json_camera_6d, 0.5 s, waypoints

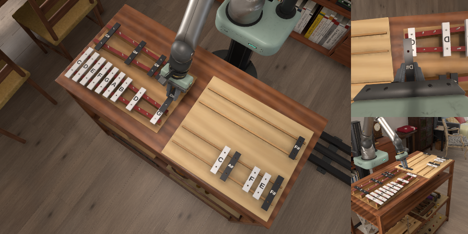R -12 -83 1076, -16 58 80, -83 -51 21, 22. Base. Camera 1942, -2 -33 -94
{"arm": {"position": [-0.012, -0.083, 1.076], "rotation": [-0.529, 0.631, -0.568, -0.833, -0.513, 0.207], "gripper": 0.022}, "base": [0.000, 0.000, 0.000]}

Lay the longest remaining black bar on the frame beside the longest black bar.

{"arm": {"position": [-0.148, -0.225, 1.130], "rotation": [-0.536, 0.627, -0.565, -0.828, -0.520, 0.209], "gripper": 0.013}, "base": [0.000, 0.000, 0.000]}
